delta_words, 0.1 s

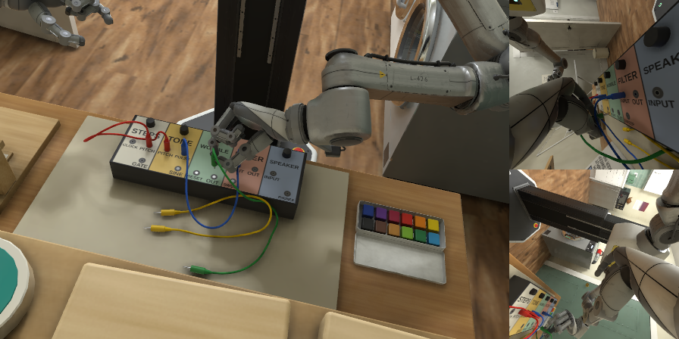R -236 495 685, 84 35 -41, 44 -1 90, 39, tips 13 13 128, 16 89 130, 6 47 80, -11 44 72. L -11 601 498, -70 58 -42, 54 5 -84, 0, tips 18 -41 123, 19 -61 124, 7 -49 68, -11 -47 60. Base. Camera 1466, 7 78 62, 100 -10 0

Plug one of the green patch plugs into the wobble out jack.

R right 0 tipaway 0 L down 3 near 1 tipnear 1 tipleft 1 open 1t500492497i501507496m500500500r500500500
